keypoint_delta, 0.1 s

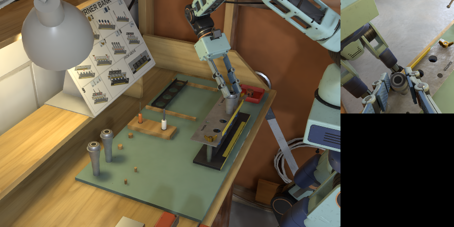R 206 651 1197, 38 69 -61, -84 -1 -54, 32. Base. Camera 835, 1 53 85, 100 -2 0

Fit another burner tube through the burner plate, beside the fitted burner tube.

R500505500473500483527500517 B500500500
